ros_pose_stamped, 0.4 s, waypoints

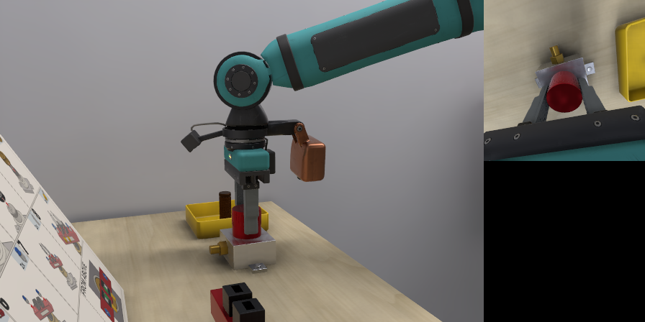R 411 -350 64, 0 0 -100, -44 -90 0, 46. Camera 873 197 301, -63 -75 -19, -77 64 -2
pose: {position: {x: 0.4106, y: -0.3497, z: 0.0637}, orientation: {x: -0.974, y: 0.227, z: 0.000, w: 0.001}}
gripper: {position: 0.0465}

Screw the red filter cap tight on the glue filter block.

pose: {position: {x: 0.4103, y: -0.3498, z: 0.0647}, orientation: {x: -0.960, y: 0.278, z: 0.000, w: 0.001}}
gripper: {position: 0.0366}
